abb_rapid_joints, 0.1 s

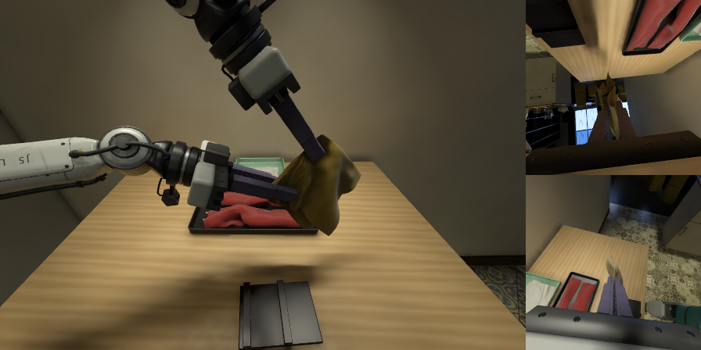R joints 140 -10 -124 64 126 -111 -47, 455 -83 300, 8 -59 -80, -99 -14 0, 3. L joints 101 47 -99 112 -42 25 134, 452 -44 217, 12 -92 -37, 99 13 0, 16. Torso joints 316. Base. Head 0 34. Camera 158 0 453, 82 0 -57, 0 -100 0
T_ROB_R: MoveAbsJ [140.0,-10.2,-123.6,63.6,126.4,-111.5,-47.4], vmax, fine, tool0;
T_ROB_R: g_MoveTo 2.7;
T_ROB_L: MoveAbsJ [100.8,47.0,-98.6,112.1,-41.5,25.4,134.1], vmax, fine, tool0;
T_ROB_L: g_MoveTo 16.1;
Set_torso [315.7];
Set_base [0.0,0.0,0.0];
Set_head [0.0,34.5];

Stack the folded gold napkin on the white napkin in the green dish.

T_ROB_R: g_MoveTo 0.0;
T_ROB_L: g_MoveTo 10.1;
Set_head [0.1,34.6];
